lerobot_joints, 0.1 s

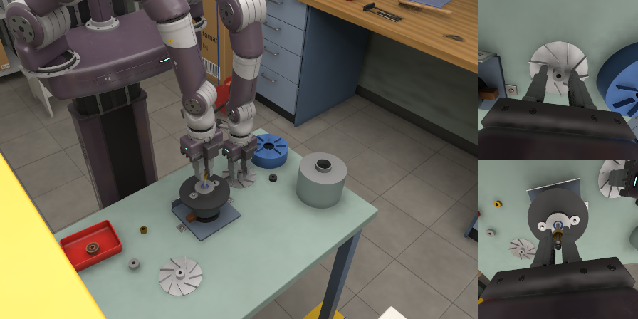R joints -31 47 21 97 0 15 31, 390 10 158, 0 0 -100, 0 100 0, 17. L joints -2 52 54 81 0 -7 3, 331 178 24, 0 0 -100, -1 100 0, 38. Torso joints 877. Base. Camera 1041 -425 886, -57 49 -66, 64 77 2
{"right_j1.pos": -31.1, "right_j2.pos": 47.4, "right_j3.pos": 20.9, "right_j4.pos": 96.5, "right_j5.pos": 0.3, "right_j6.pos": 14.9, "right_j7.pos": 30.6, "right_grip.pos": 18, "left_j1.pos": -2.4, "left_j2.pos": 52.0, "left_j3.pos": 54.0, "left_j4.pos": 81.0, "left_j5.pos": -0.3, "left_j6.pos": -7.0, "left_j7.pos": 3.0, "left_grip.pos": 40, "t1.pos": 877.3, "forward.pos": 0.0, "left.pos": 0.0, "turn_left.pos": 0.0}

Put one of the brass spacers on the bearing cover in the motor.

{"right_j1.pos": -31.4, "right_j2.pos": 52.2, "right_j3.pos": 21.4, "right_j4.pos": 93.0, "right_j5.pos": -0.6, "right_j6.pos": 13.7, "right_j7.pos": 31.8, "right_grip.pos": 0, "left_j1.pos": -2.4, "left_j2.pos": 51.9, "left_j3.pos": 54.0, "left_j4.pos": 81.0, "left_j5.pos": -0.4, "left_j6.pos": -7.1, "left_j7.pos": 3.0, "left_grip.pos": 41, "t1.pos": 877.4, "forward.pos": 0.1, "left.pos": 0.0, "turn_left.pos": 0.0}
